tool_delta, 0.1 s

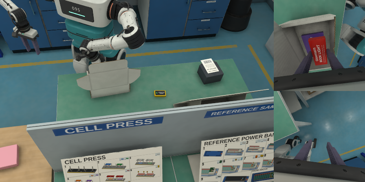R -593 1120 1114, 0 100 0, -92 0 38, 58. L -144 1179 990, 34 94 8, -22 0 98, 54. Base. Camera 1272, 3 81 59, 100 -3 0

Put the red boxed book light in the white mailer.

R500500500 L514495533500501499490 B500500500
